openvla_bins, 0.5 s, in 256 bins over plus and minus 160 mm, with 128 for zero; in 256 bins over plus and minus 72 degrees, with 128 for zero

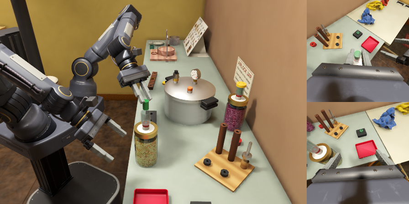R -118 136 729, 75 64 19, -22 50 -84, 110. L -29 -12 830, 45 87 -20, -81 30 -51, 22. Base. Camera 723, 0 -86 -52

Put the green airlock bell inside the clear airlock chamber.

128 128 128 128 128 128 255 128 135 131 128 128 128 37 128 128 128
